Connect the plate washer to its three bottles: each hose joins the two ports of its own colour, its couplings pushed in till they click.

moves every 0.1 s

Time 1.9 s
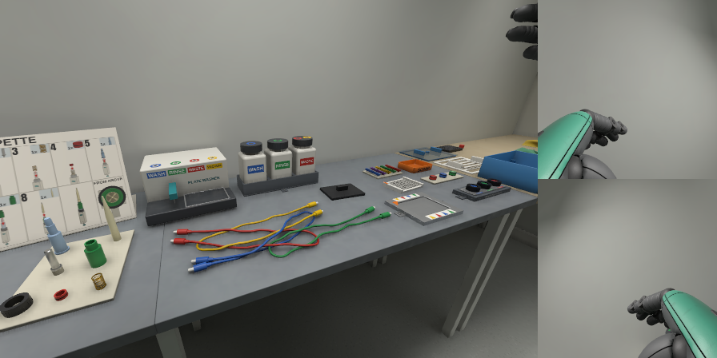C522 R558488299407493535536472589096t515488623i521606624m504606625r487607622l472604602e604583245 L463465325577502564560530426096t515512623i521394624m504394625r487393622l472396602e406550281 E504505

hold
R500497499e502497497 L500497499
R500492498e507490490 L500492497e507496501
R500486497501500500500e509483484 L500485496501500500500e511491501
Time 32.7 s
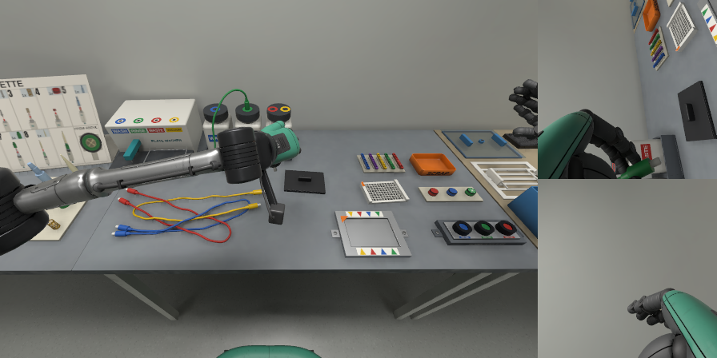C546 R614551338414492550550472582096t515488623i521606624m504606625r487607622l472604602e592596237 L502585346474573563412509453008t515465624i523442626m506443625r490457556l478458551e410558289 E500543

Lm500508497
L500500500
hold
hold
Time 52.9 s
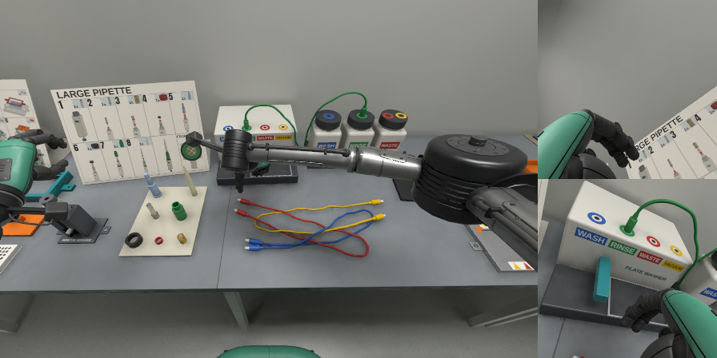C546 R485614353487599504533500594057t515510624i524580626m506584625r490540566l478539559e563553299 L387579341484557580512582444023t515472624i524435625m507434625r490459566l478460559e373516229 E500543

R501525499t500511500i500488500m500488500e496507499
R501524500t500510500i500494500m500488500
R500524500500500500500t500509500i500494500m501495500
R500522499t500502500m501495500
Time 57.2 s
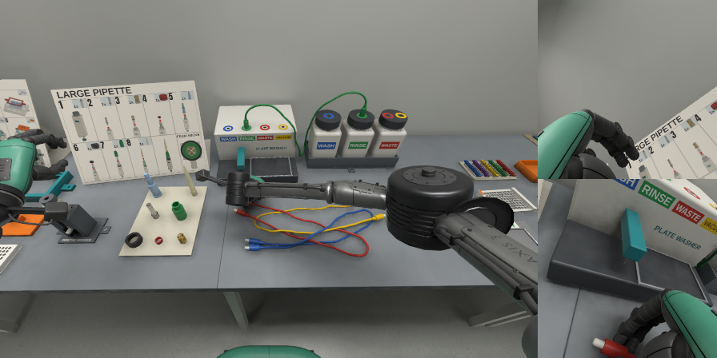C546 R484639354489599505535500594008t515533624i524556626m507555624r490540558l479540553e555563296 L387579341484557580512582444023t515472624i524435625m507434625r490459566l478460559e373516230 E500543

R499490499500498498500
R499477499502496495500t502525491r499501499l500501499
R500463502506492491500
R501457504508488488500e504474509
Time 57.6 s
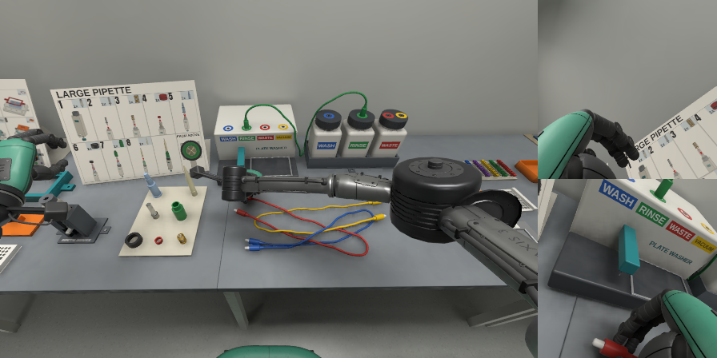C546 R484630354495600508529494596008t515533624i524556626m507555625r490542557l478541552e556559297 L387579341484557580512582444023t515472624i524435625m507434625r490459566l478460559e373516229 E500543

R503462508509486485500i497485494m499489494r500502499e501473509
R503471510509485483500
R504477511510485483500
R504477511510485484500t502522492i497487495m498490496
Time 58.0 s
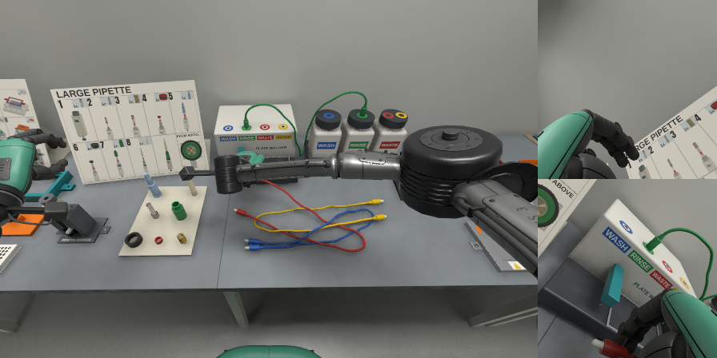C546 R486618358513597520508479597008t515533624i524556626m508555625r490543556l478541551e556550300 L387579341484557580512582444023t515472624i524435625m507434625r490459566l478460559e373516229 E500543

R505478511510485484500t502519494i498489496m498492497
R504478511510485483500
R505478511510485483500i498488496e502479503
R504478510510485484500e504478502
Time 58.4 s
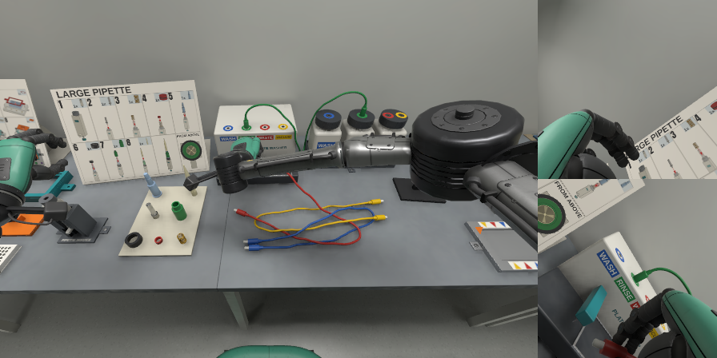C546 R488607364530586541476465591008t515532625i524556626m506555625r490543556l478541551e557542301 L387578341484557580512582444023t515472624i524435625m507434625r490459566l478460559e373516229 E500543

R505479511510485484500e506480501
R505479511510485483500t502521493i497488496m499491496
R506479510510485483500e512490500
R506479510510485484500t502522492i497487495e516493499
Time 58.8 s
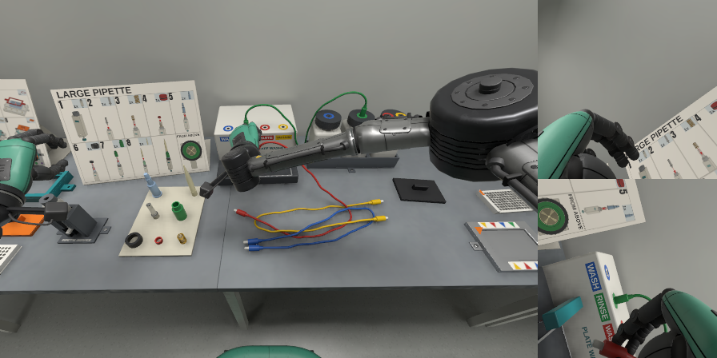C546 R491597369538570560449462577008t515532625i524556627m505555625r490543556l478541551e560535302 L387579341484557580512582444023t515472624i524435625m507434625r490459566l478460559e373516229 E500543

R507479511510484484500t503524492i497486495m500490495e520497498
R507478512510484484500e517493498
R507480512510485484500t503525490i496486494m500489494
R506481515510485484500t503527490i495485494m499488494
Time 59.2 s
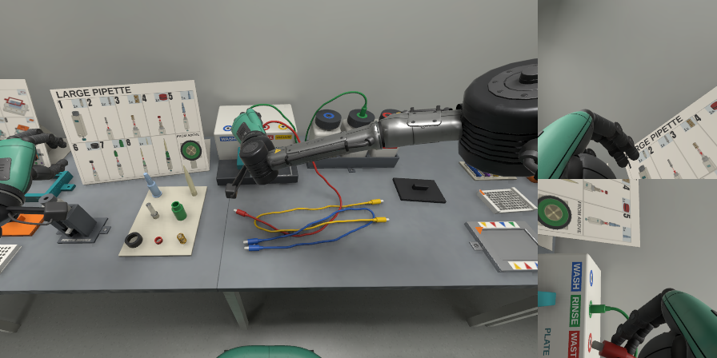C546 R493588375537551577425467557008t514532625i525555626m506555625r490543556l478541551e567532301 L387579341484557580512582444023t515472624i524435625m507434625r490459566l478460559e373516229 E500543

R506482519510485483500t503528489
R506484525510485483500
R506486531510485484500m500488494
R506488537510485484500e501494499
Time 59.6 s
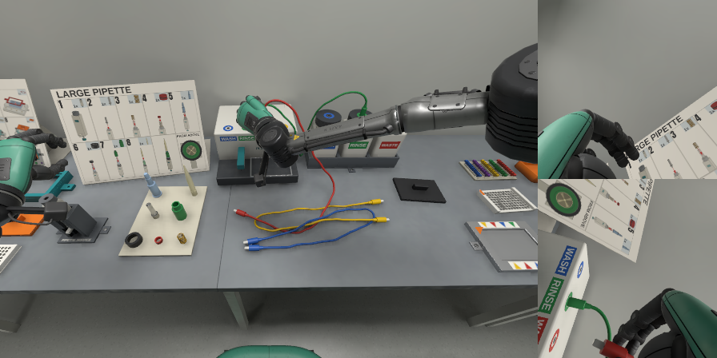C546 R495581386528531591408481535008t515533625i523556627m506554625r490543556l478541551e570527300 L387579341484557580512582444023t515472624i524435625m507434625r490459566l478460559e373516229 E500543

R506490539510485485500e496498501
R504493538509486486500
R503495530506490489500
R503497520504493493500
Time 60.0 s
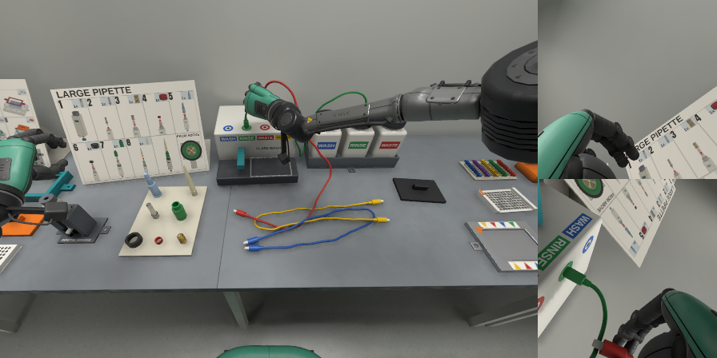C546 R497577401515515598401498516008t515532625i523556627m507554625r490543556l478541551e569527300 L387579341484557580512582444023t515472624i524435625m507434625r490459566l478460559e373516229 E500543

R501497510
hold
hold
R500500499500500500500
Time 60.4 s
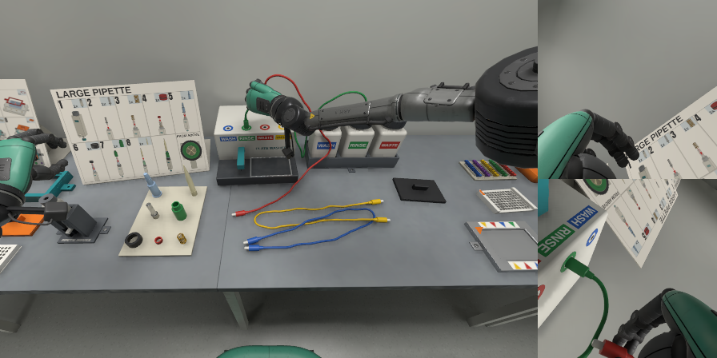C546 R497576404513513598401500513008t515532625i523556627m507555625r490543556l478541551e568529300 L387579341484557580512582444023t515472624i524435625m507434625r490459566l478460559e373516229 E500543

hold
hold
hold
hold
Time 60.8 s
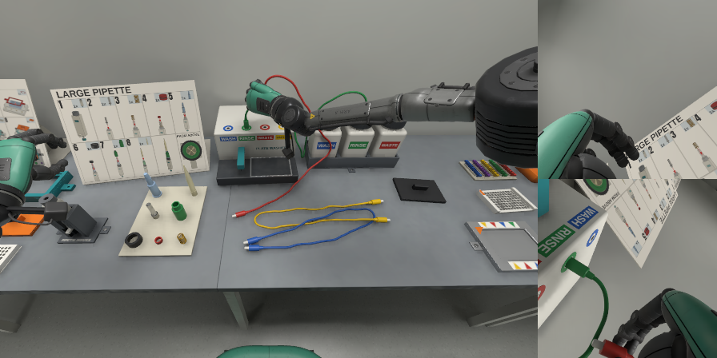C546 R497576404513513598401500513008t515532625i523556627m507555625r490543556l478541551e569529300 L387579341484557580512582444023t515472624i524435625m507434625r490459566l478460559e373516229 E500543

R500510499501500502500
R499521497501500505500
R499531496501500507500e499529500
R499533497502500507500e494530500
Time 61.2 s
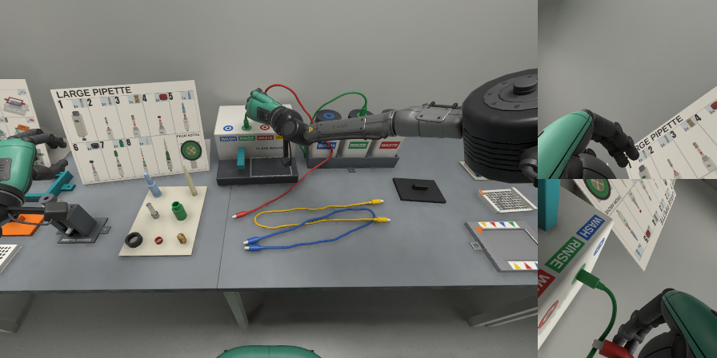C546 R497584403512512598401494513008t515532625i523556627m507555625r490543556l478541551e569536300 L387579341484557580512582444023t515472624i524435625m507434625r490459566l478460559e373516229 E500543

R498530498t503525491i498485494m499489495e493525499
R499521499501500502500t502521493i498487495m499491496e494517499
R500510499
hold
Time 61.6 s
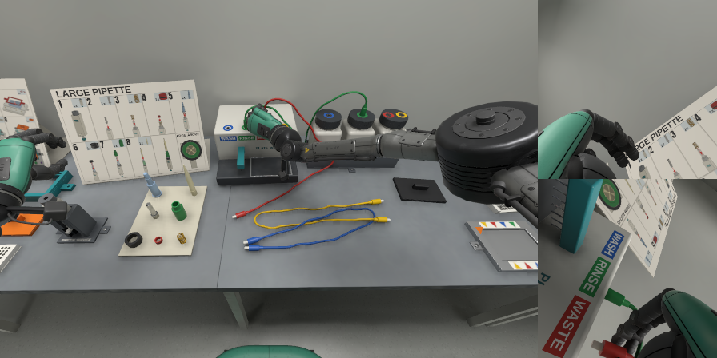C546 R497593402512511599401490513008t515532625i525555627m507555626r490543556l478541551e566544300 L387578340484557580512582444023t515472624i524435625m507434625r490459566l478460559e373516229 E500543

hold
R500503499501500501500
R499505499502500503500t502523492i497487495m499490495
R499507500
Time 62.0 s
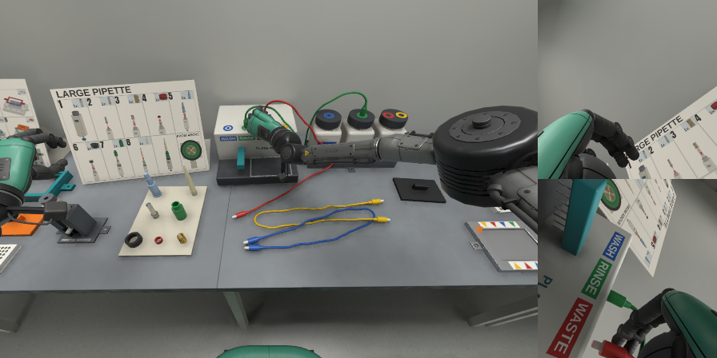C546 R496594402511510599402488513008t515532625i525555627m507555626r490543556l478541551e566546300 L387578340484557580512582444023t515472624i524435625m507434625r490459566l478460559e373516229 E500543

R500506500501500502500t502524492
R500508499i496487495
R501508500m498489495
R502509500t503526491i495486495e501511497
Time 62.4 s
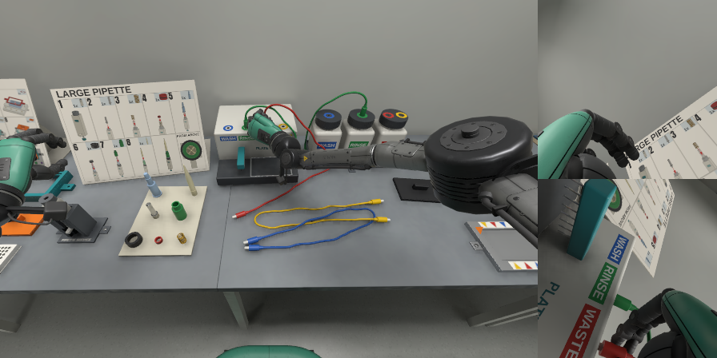C546 R496596402511509599402485512008t515532625i525555627m507555626r490543556l478541551e565548300 L387578341484557580512582444023t515472624i524435625m507434625r490459566l478460559e373516229 E500543

R502511499t503528490i495485494m498488494e502513497
Rt504528489i496484493m499487493
Rt504528489i496483493
hold
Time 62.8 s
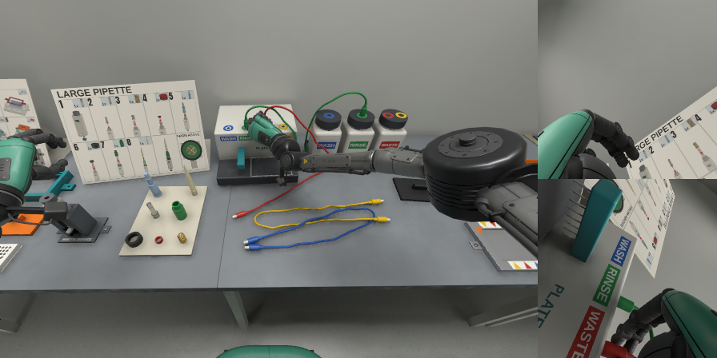C546 R496598402511508599402485512007t514533625i525555627m508555626r490543556l478541551e565551299 L387578341484557580512582444023t515472624i524435625m507434625r490459566l478460559e373516230 E500543

hold
R504512501t505534485i495480492m497484492
R506517502t508549470i493472485m496476485r500500501
R507521502t511556460i489467481m497471480
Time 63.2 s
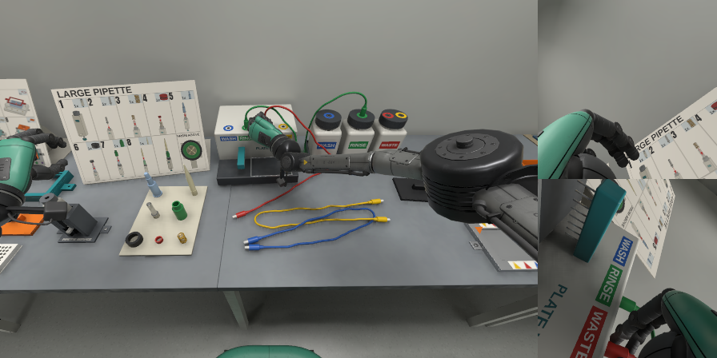C546 R497599403511508599402485512006t512534625i527555627m505556626r490543556l478541551e565552299 L387578341484557580512582444023t515472624i524435625m507434625r490459566l478460559e374516230 E500543

R508522502
R507520502498500499500t513555460m498470479r500500499
Ri489466481m498469479
hold
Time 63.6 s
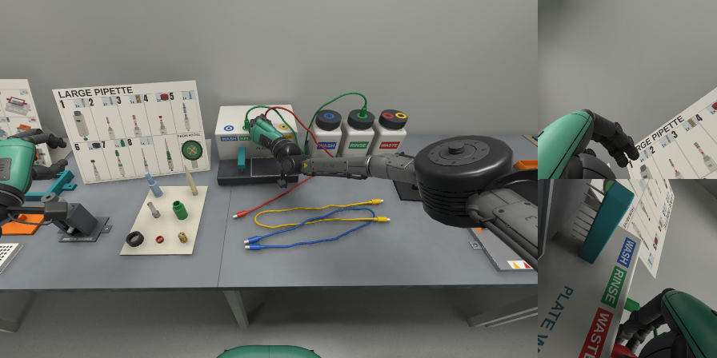C546 R497600403510506599402484511006t511535624i526556627m505556626r490543556l478541551e564554300 L387578341484557581512582444023t515472624i524435625m507434625r490459566l478460559e374516231 E500543

hold
R504513501t513554462i490467482m498469479
R502508501t510544474i492474487m499477485r500499502l500500501
R500504500t505517494i497495497m500494495r500499504l501498505
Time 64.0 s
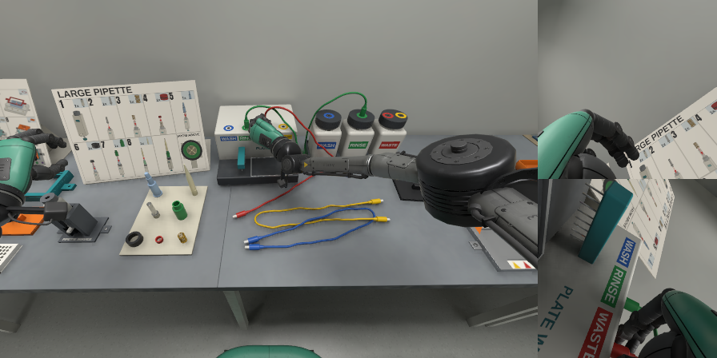C546 R497600403510507599402484511006t512535624i525556627m505556626r490543556l478541551e564553299 L387578341484557580512582444023t515472624i524435625m507434625r490459566l478460559e374516230 E500543

R499500500t503496500i499507498m501507498r500497507
Rt503492500i500511499m501509499r500498507l501498506
R498500499t503491501i499508498m501508500
Ri499504499l500500502
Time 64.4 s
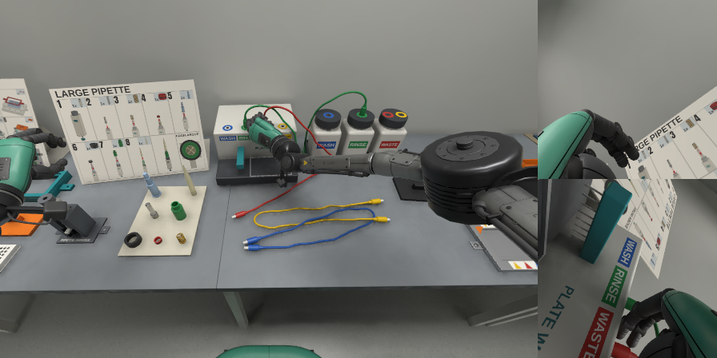C546 R496600402511509599402486512022t515529624i525566625m506565625r490540564l479539558e565552298 L387578340484557580512582444023t515472624i524435625m507434625r490459566l478460559e373516229 E500543

Rt500499500i499500500m500501500r500500502l500500501
R500499498i500499501m500499500r500500501
R500498488
R498496475499501501500i500499500m500499500e517491499
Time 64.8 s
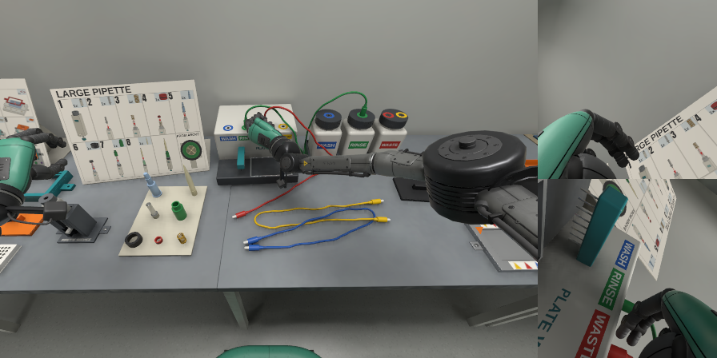C546 R496599400511509599402486512023t515528624i524566626m506566625r490540566l479539559e566552298 L387578340484557580512582444023t515472624i524435625m507434625r490459566l478460559e373516229 E500543

R496491462495503504500e524485498
R494486454490505507500e525482498
R493483451485507509500e524481497
R493482453482509511500e517482498
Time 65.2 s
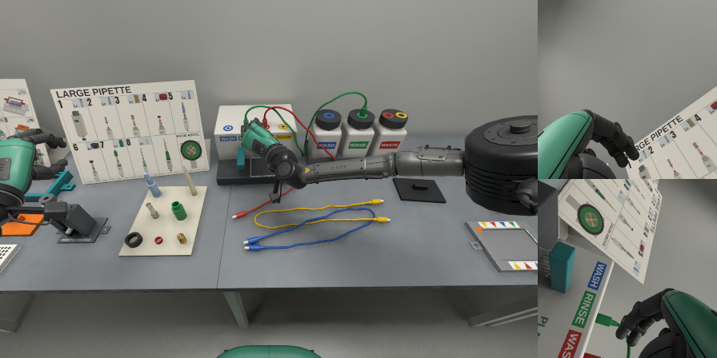C546 R494595382515523596404479520023t515528624i524565625m506566625r490540566l479539559e576545298 L387579341484557580512582444023t515472624i524435625m507434625r490459566l478460559e373516229 E500543

R493486460481510512500e510485499
R493492468480509512500
R492497476480509512500
R492500482480510512500
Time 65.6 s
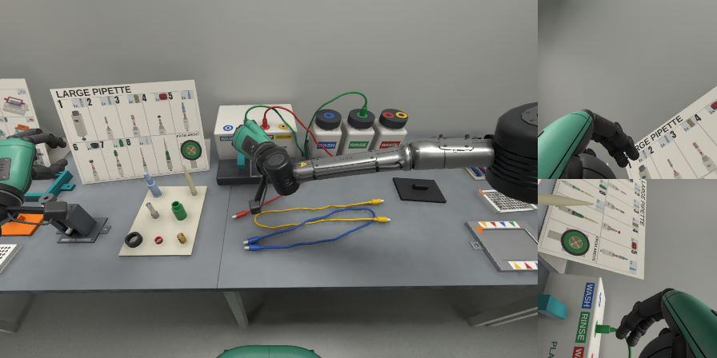C546 R491592368521552583413472540023t515528624i524565625m506566625r490540566l479539559e579541297 L387578340484557580512582444023t515472624i524435625m507434625r490459566l478460559e373516229 E500543

R493503484480510512500
R493504485481510512500e496499501
R493504486481509513500e496499501
R493504486481509513500
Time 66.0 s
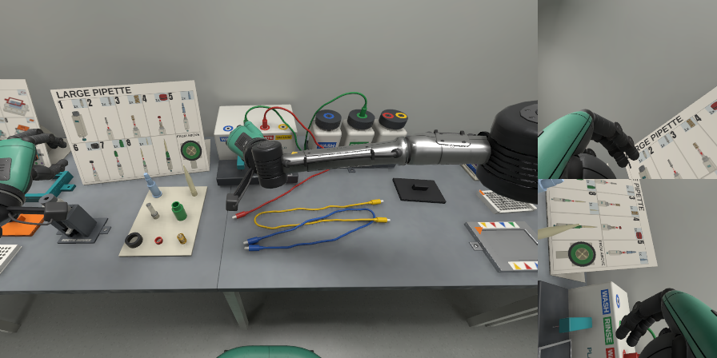C546 R488595361520576562425471559023t515528624i524565625m506566625r490540566l479539559e578541298 L387579341484557580512582444023t515472624i524435625m507434625r490459566l478460559e373516229 E500543

R494505486480509512500
R494504486481509512500
R494505487481510512500
R495506487481510512500
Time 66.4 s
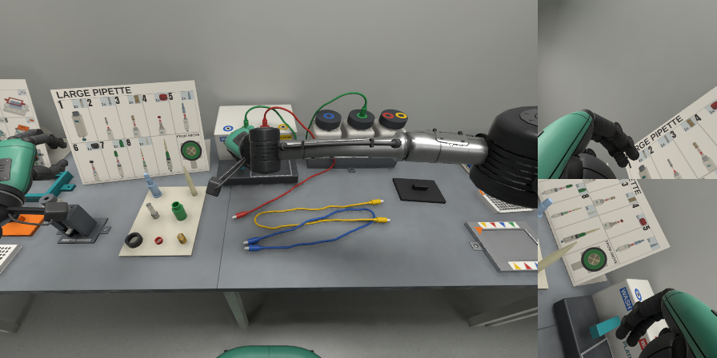C546 R485597354511593536439478576023t515528624i524565625m506566625r490540566l479539559e577543298 L387579341484557580512582444023t515472624i524435625m507434625r490459566l478460559e373516229 E500543

R494507486480509512500e501506499
R495512487481509512500e501507499
R496528488482509512500e500516497
R497544489484508510500e499525495
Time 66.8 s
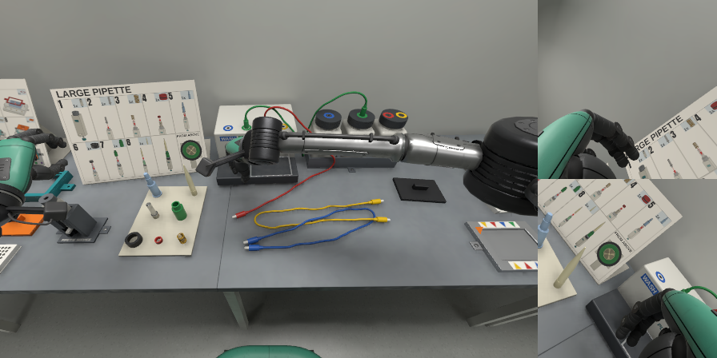C546 R482604347497600509453491588023t515528624i524565625m506566625r490540566l479539559e577547297 L387579341484557580512582444023t515472624i524435625m507434625r490459566l478460559e373516229 E500543

R498552492488506508500e497528494
R499552494492504505500e495527494
R500541497496502503500e496520495
R500527498498501502500
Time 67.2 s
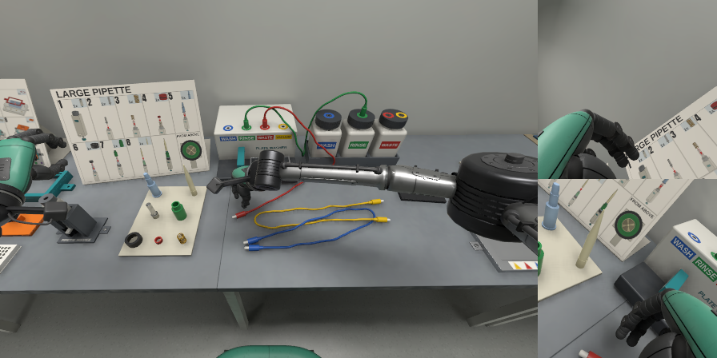C546 R481624344489599495459500591023t515528624i524565625m506566625r490540566l479539559e576557295 L387579340484557580512582444023t515472624i524435625m507434625r490459566l478460559e373516229 E500543

R500513499
R500505499
hold
hold
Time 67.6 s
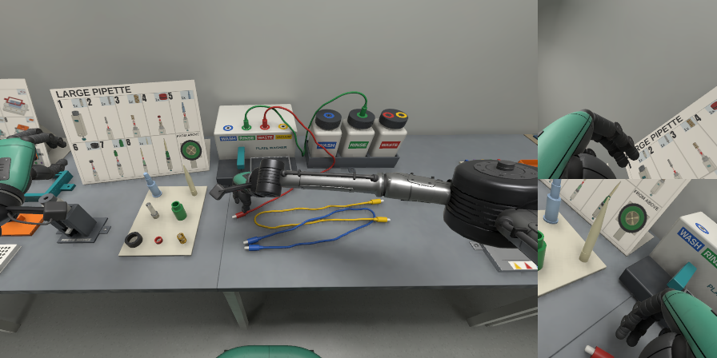C546 R481628344488599495460500592023t515528624i524565625m506566625r490540566l479539559e575559294 L387578340484557580512582444023t515472624i524435625m507434625r490459566l478460559e373516229 E500543

R500509499500501500500
R501518499
R501522499
R501519500
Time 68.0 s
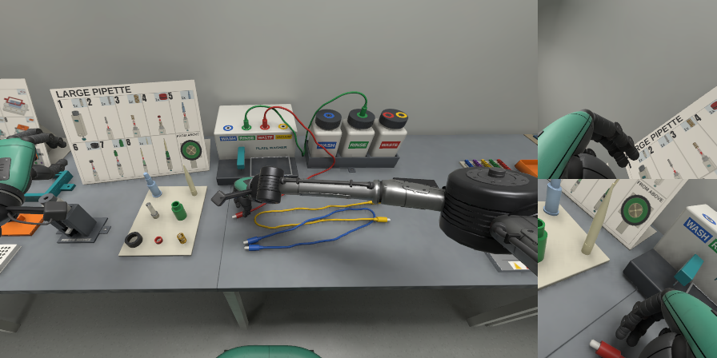C546 R481634343488599495460500592023t515528624i524565625m506566625r490540566l479539559e574562293 L387578340484557580512582444023t515472624i524435625m507434625r490459566l478460559e373516229 E500543

R500517500
R500513499
R500508499
hold
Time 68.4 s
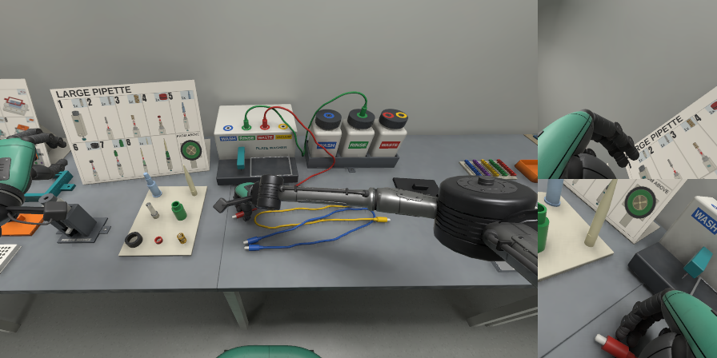C546 R481638344488599496460499592022t515528624i524565625m506565624r490540566l479539559e573565292 L387578341484557580512582444023t515472624i524435625m507434625r490459566l478460559e373516230 E500543

hold
R501505499499500499500t500503500i500498500
Rt500508498i499496499m500497500r500501498l500501498
Rt501514497i499493498m500495499r500500497l501500497
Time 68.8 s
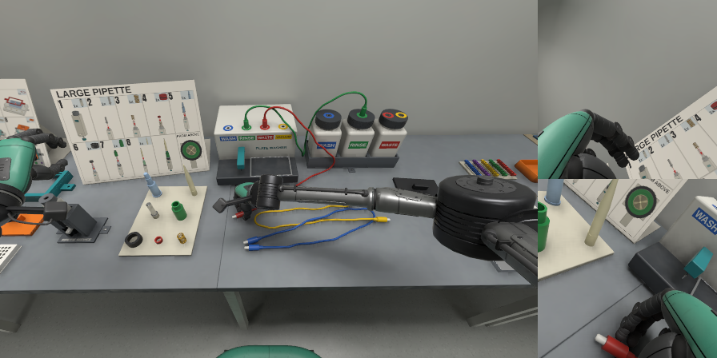C546 R481638344489599496460499592015t515533623i523562625m507564624r490541565l479539558e573565293 L387578341484557580512582444023t515472624i524435625m507434625r490459566l478460559e373516230 E500543

Rt501513497i499493498m499494499r500500497l501501497
Rt502516494i499491497m499492497r500500497l501501497
Rt502515494i499489497r500500497
R501503499t502516494i498488496m500493498r500500497l500500498
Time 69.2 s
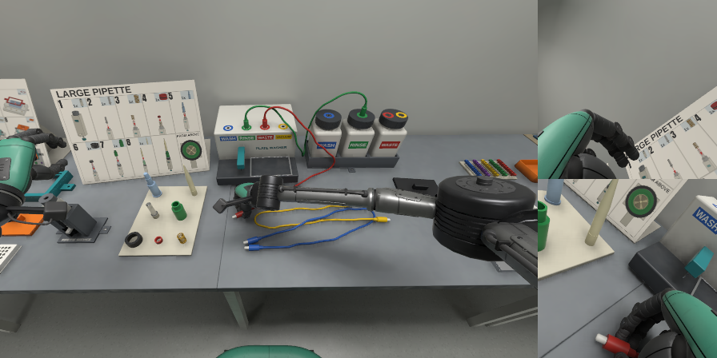C546 R481639344488599496460499592008t515537622i524561625m506560623r490540561l479540555e573565292 L387578341484557580512582444023t515472624i524435625m507434625r490459566l478460559e373516230 E500543

Rt502516494i498489497r500500497l500500498
Rt502517494m500492498l500500498
Ri499488496r500501498l500501498
hold
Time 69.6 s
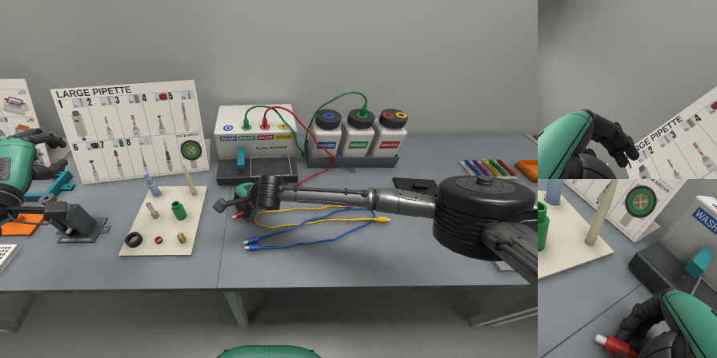C546 R481639344488599495460500592008t515537623i524560625m506560623r491541558l479541552e573565292 L387578341484557580512582444023t515472624i524435625m507434625r490459566l478460559e373516229 E500543

R501502498t502519493m499491497r499501498l500501499
R501492498501500498500e501493503
R502479499502499496500e503486505
R508464503505498493500i498488496r500502499e507478507
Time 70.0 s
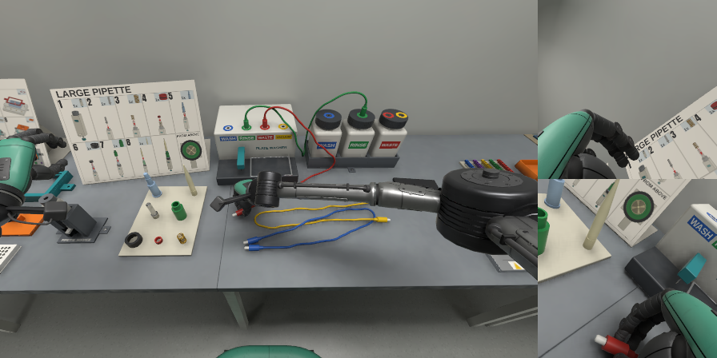C546 R482633343492600498460499591008t515537623i524560625m506559624r490541556l478541551e573562293 L387579341484557580512582444023t515472624i524435625m507434625r490459566l478460559e373516229 E500543

R518457506507497491500t502517493i498489497m500492497l500501499
R532460511509497488500t502515494i498490497m500493497
R542466515510496486500t502518493i498488496m500492496
R547471517510496486500t503520492i497487496m500490496e526474497
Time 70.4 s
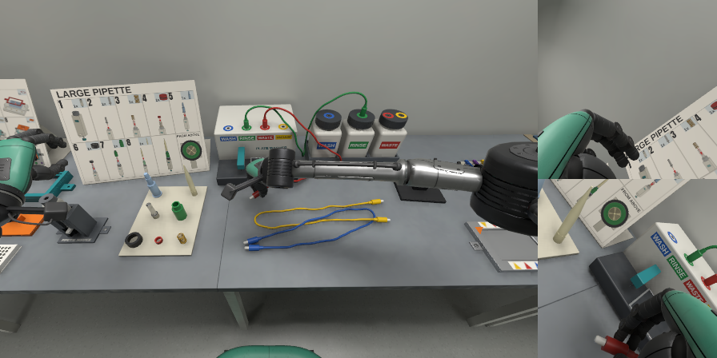C546 R497617349510599511454494589008t515536623i524560625m506559624r490543556l478542551e581552294 L387579341484557580512582444023t515472624i524435625m507434625r490459566l478460559e373516229 E500543

R548473518510496486500e527475494
R548474518510496486500e525477492
R548474518510496485500t501515495i499490496m499494497
R548474518510496485500
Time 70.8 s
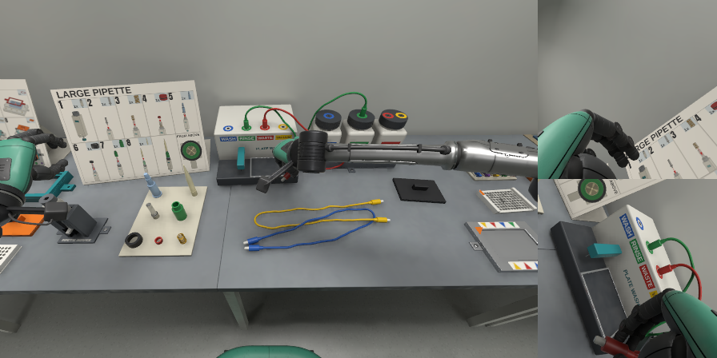C546 R518606357528592527448491585008t515536623i524559625m506559624r490543556l478542551e592543291 L387579341484557580512582444023t515472624i524435625m507434625r490459566l478460559e373516229 E500543

R549474517511496486500i499490497
R549474517511496486500m500493498e523484485
R549474518510496486500e522484484
R548474518510496486500e522486482
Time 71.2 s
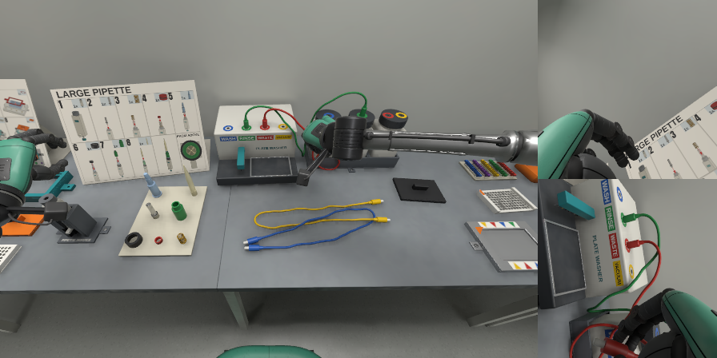C546 R539595365543580542441490580008t514535624i524559626m507559625r490543556l478542551e602536284 L387579341484557580512582444023t515472624i524435625m507434625r490459566l478460559e373516229 E500543

R548475517511496485500e521490481
R548475517511496485500e520492480
R549476518510496486500e518493480
R549475520511496486500
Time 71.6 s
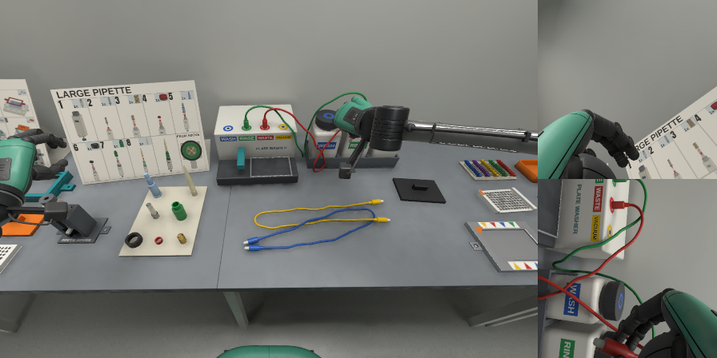C546 R560584373555562556434491574008t514535624i524558626m507559625r490543556l478542551e611532276 L387579341484557580512582444023t515472624i524435625m507434625r490459566l478460559e373516229 E500543

R549476521511496486500
R547479525511496485500t502518494i498490496m499492496
R545481531511496485500
R542484536511496485500t503520493i497489496m499491496
